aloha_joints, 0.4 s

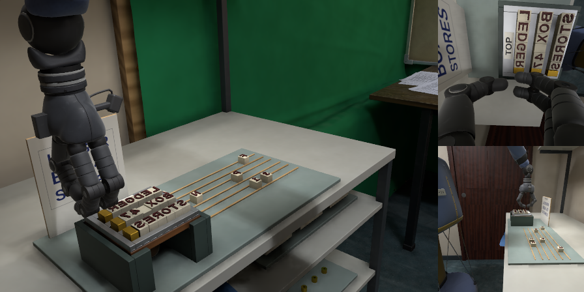R joints 134 0 -128 101 -45 36 5, 696 143 118, 0 0 -100, -99 -12 0, 10, tips 0 -17 159, 15 16 161, -15 15 161. Torso joints 555. Base. Camera 125 316 421, 74 -56 -37, -62 -79 -5
[2.337, -0.007, -2.235, 1.769, -0.777, 0.632, 0.082, 0.06, 0.000, -0.017, 0.159, 0.015, 0.016, 0.161, -0.015, 0.015, 0.161, 0.555, 0.000, 0.000, 0.000]

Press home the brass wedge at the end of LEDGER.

[2.326, -0.008, -2.237, 1.770, -0.775, 0.620, 0.083, 0.07, 0.000, -0.017, 0.159, 0.015, 0.016, 0.161, -0.015, 0.015, 0.160, 0.555, 0.000, 0.000, 0.000]
